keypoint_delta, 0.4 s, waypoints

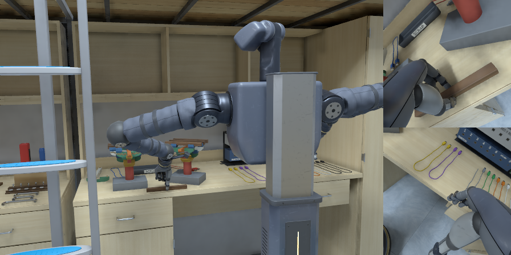R 545 321 1476, -18 96 -21, -40 12 91, 96, tips 15 -12 123, 21 106 124, 4 106 125, -13 107 122, -28 104 102. L -131 459 1488, 1 100 0, 24 0 -97, 7, tips 14 -32 125, 16 -64 126, 6 -44 68, -10 -40 60, -21 -40 54. Base. Camera 478, 0 11 99, 100 2 0

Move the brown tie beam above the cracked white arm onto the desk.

R500500500 L501500501501500488496500508t500508500i500495500m500500502r500500502l500501504 B500500500
